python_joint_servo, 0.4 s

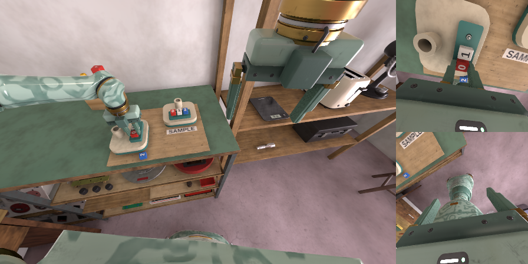R joints 123 32 -79 117 -102 125 -133, 333 -101 343, 0 0 -100, 0 -100 0, 110. L joints 108 54 -117 103 -112 85 -143, 474 300 83, 0 0 -100, 25 -97 0, 27. Torso joints 336. Base. Camera 142 5 507, 64 5 -77, 7 -100 0
right.servo_j([2.155, 0.554, -1.387, 2.050, -1.775, 2.173, -2.319])
right.gripper.move(0.110)
left.servo_j([1.882, 0.948, -2.033, 1.797, -1.957, 1.476, -2.495])
left.gripper.move(0.027)
torso.move(0.336)
base.move(0.000, 0.000, 0.000)

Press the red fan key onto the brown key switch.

right.servo_j([2.156, 0.555, -1.386, 2.050, -1.774, 2.174, -2.320])
left.servo_j([1.891, 0.951, -2.031, 1.803, -1.951, 1.486, -2.500])
left.gripper.move(0.000)
